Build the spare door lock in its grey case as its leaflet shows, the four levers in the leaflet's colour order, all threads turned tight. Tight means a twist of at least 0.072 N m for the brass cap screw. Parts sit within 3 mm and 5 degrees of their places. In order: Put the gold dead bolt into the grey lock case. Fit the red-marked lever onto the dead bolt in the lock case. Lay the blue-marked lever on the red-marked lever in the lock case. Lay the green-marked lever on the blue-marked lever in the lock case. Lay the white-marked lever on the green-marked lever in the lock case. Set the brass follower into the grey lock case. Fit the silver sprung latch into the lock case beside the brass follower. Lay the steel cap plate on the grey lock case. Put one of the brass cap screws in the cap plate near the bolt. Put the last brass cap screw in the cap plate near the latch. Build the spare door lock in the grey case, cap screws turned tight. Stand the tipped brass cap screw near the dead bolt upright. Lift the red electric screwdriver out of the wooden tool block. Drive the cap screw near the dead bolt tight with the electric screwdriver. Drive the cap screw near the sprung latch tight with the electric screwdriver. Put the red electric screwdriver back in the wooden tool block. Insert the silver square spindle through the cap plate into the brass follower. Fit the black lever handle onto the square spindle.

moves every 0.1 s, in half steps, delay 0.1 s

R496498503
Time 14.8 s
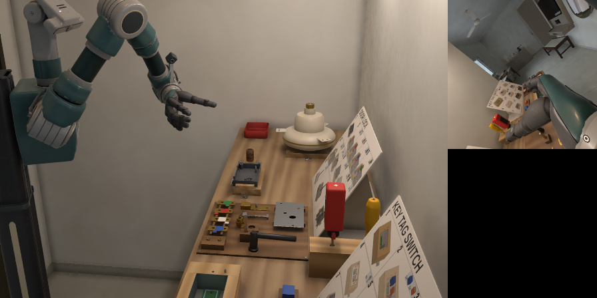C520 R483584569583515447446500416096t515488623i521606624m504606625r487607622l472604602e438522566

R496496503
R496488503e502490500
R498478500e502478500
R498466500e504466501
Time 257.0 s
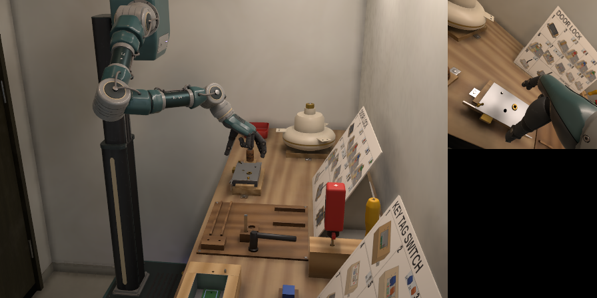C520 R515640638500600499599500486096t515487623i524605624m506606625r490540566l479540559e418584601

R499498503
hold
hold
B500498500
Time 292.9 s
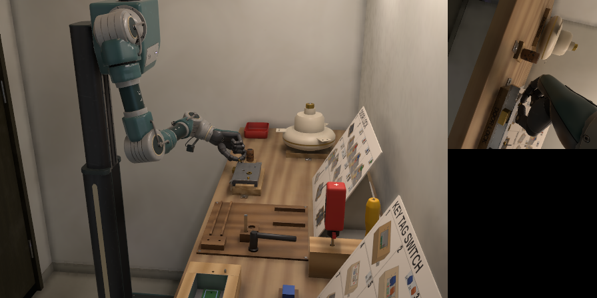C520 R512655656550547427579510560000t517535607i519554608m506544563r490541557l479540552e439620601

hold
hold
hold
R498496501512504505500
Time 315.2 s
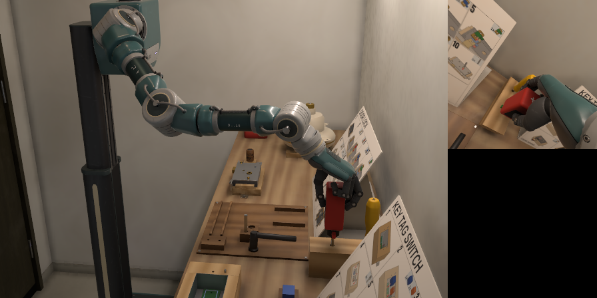C520 R563624511499600500599501487037t515521624i524573625m506573625r490540565l479539559e464579548

Rt502521495i499488498m500489497r500500497l501500497
Rm500490497r500500497
Rr500500497l501500498
Rt502525493i498487497m499488496r500500497l500500498
Rt502528491i498486496m499487495l500500498
R496494505t502528492r500500497l500500498
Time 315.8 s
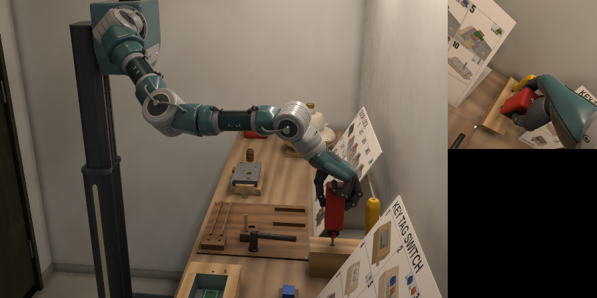C520 R563624511499600500599501487037t515521624i524572625m506572625r490540561l480539555e464579548

R498484504t501521495i499489498m500490497l500501498
R498468504t501523494i499488497m500489497r500501497
R498448504t501526492i499486497m500488496
R499428505t502530491i499484496m500486495r500501498l500501499
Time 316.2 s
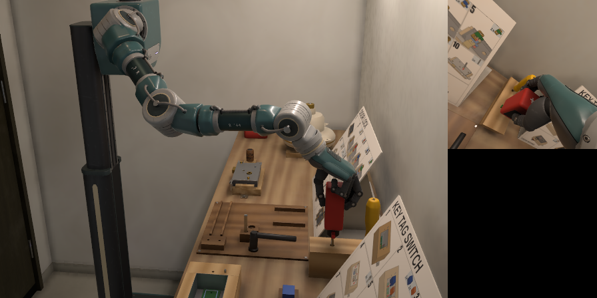C520 R563623511498600500599502487037t515521624i523572625m506572625r490540559l479540552e464579547

R496426505t502531490m500485495r500501498
R497424506l500501499
R491424521500498500500r499501499l500501499
R484424544500494500500
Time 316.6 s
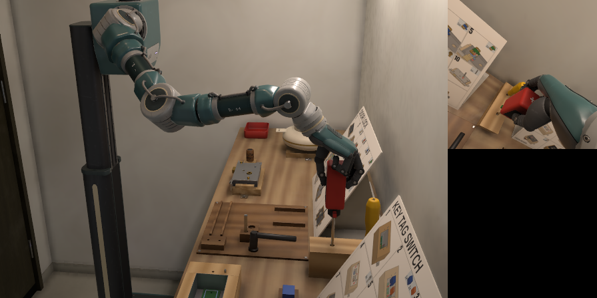C520 R563609512499600500599501487036t515521624i524572625m507572625r490542556l479541551e464575545

R472438571500490500500
R465450592500488500500
R462466607500488500500
R461474610502488499500
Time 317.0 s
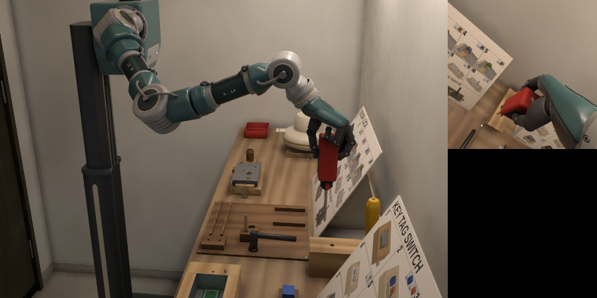C520 R558596524500600499600500493036t515521624i524572625m507572625r490542556l478542551e459576542

R461486610503486501500
R461492610501486502500
R462494611501486502500
R461494612503488501500
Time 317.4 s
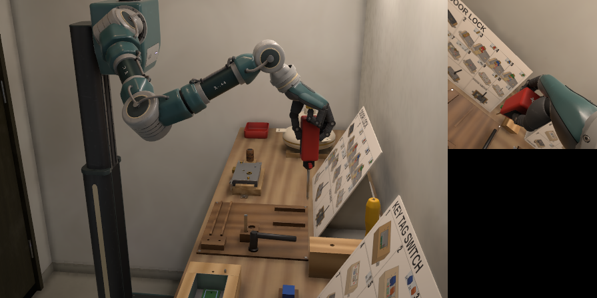C520 R551593545500600499600500502036t515521624i524572625m507572625r490542556l478542551e452580542

R461494612503488501500
R461494612500488500500
R462494611500486500500
R461496610501486502500
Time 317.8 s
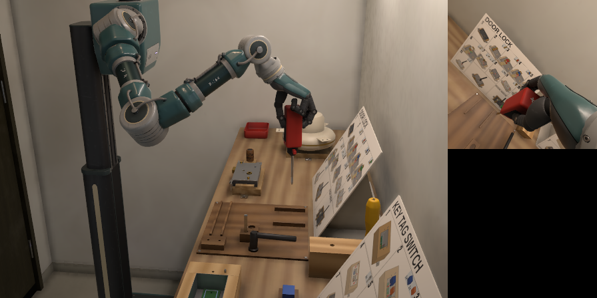C520 R543592567500600499600500510036t515521624i524572625m507572625r490542556l478542551e451584544

R461498610503486501500
R460498611500488500500
R460500611500486500500
R461500610500486500500
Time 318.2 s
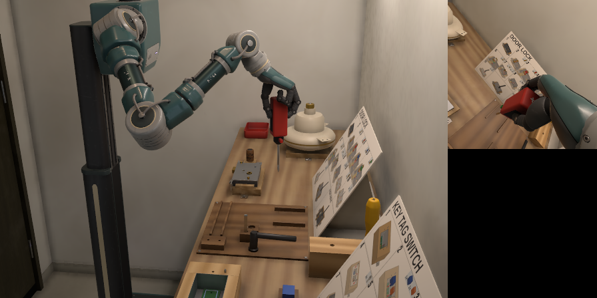C520 R536592589500600499598500519036t515521624i524572625m507572625r490542556l478542551e453588548

R461504610503486501500
R461504610500488500500
R461504610500486500500
R461504610500486500500
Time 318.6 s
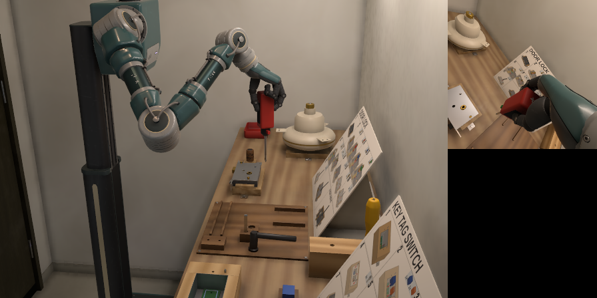C520 R528593611500600499596500528036t515521624i524572625m507572625r490542556l478542551e459593556

R460506611501486502500
R460506611501488502500
R460512608502488499500
R461522605502488499500
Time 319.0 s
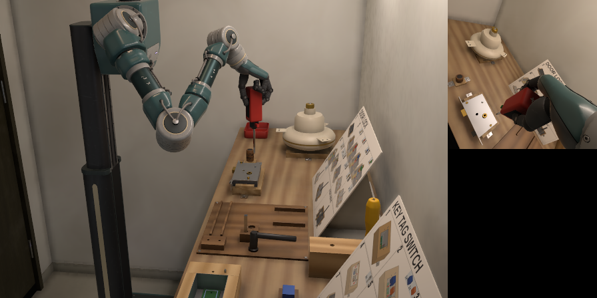C520 R521595633500600499593501537036t515521624i524572625m507572625r490542556l478542551e467597567

R464530599500490500500
R468534590500494500500
R477538564500496500500
R484540537
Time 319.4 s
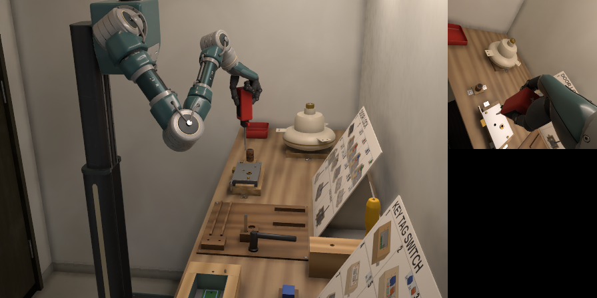C520 R514601652500600499590501543036t515521624i524572625m507572625r490542556l478542551e470602580

R492526514500498500500
hold
hold
hold
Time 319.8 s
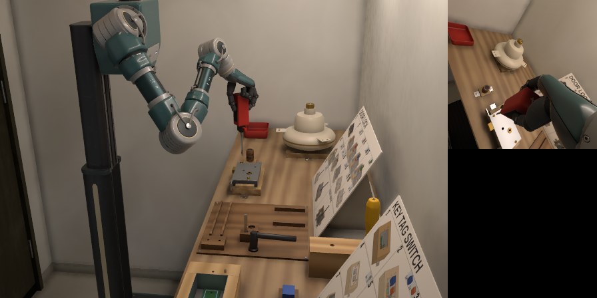C520 R513607657500600499590501544036t515521624i524572625m507572625r490542556l478542551e468604582

hold
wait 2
R498498501
hold
hold
